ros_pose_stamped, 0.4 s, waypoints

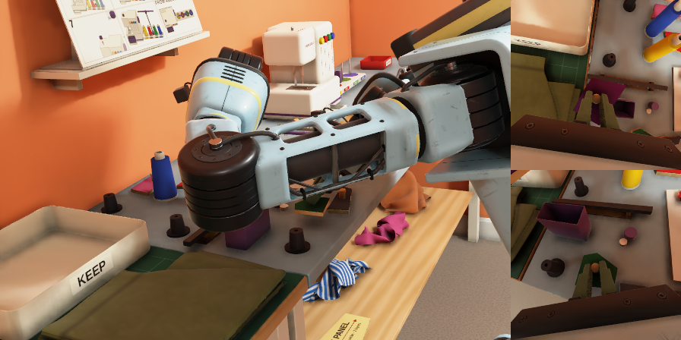R 417 96 58, 52 36 -77, 56 -83 -1, 14. L 509 283 154, 41 3 -91, 7 -100 0, 14. Base. Camera -226 1056 551, 59 -73 -35, -79 -60 -10
right_pose: {position: {x: 0.4167, y: 0.0959, z: 0.0584}, orientation: {x: -0.901, y: -0.276, z: -0.320, w: 0.101}}
right_gripper: {position: 0.0144}
left_pose: {position: {x: 0.5089, y: 0.2829, z: 0.1538}, orientation: {x: -0.978, y: -0.033, z: -0.208, w: 0.008}}
left_gripper: {position: 0.0144}
base: {forward: 0.0000, left: 0.0000, turn_left: 0.000}

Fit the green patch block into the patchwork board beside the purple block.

right_pose: {position: {x: 0.4792, y: -0.0520, z: 0.0983}, orientation: {x: -0.901, y: -0.275, z: -0.320, w: 0.100}}
right_gripper: {position: 0.0000}
left_pose: {position: {x: 0.5090, y: 0.2825, z: 0.1539}, orientation: {x: -0.978, y: -0.033, z: -0.208, w: 0.008}}
left_gripper: {position: 0.0003}
